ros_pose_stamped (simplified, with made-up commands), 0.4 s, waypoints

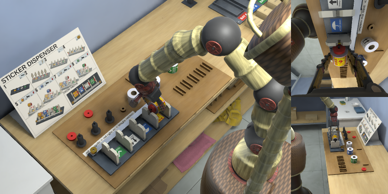R 495 -30 117, -3 -34 -94, 99 -10 0, 56. Base. Camera -102 821 1492, 38 -49 -79, -80 -60 -1
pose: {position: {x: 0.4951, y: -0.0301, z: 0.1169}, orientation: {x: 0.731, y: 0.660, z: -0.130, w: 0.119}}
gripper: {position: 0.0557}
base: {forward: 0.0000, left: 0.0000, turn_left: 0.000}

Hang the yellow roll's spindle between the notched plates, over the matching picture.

pose: {position: {x: 0.4954, y: -0.0281, z: 0.1073}, orientation: {x: 0.726, y: 0.655, z: -0.153, w: 0.142}}
gripper: {position: 0.0469}
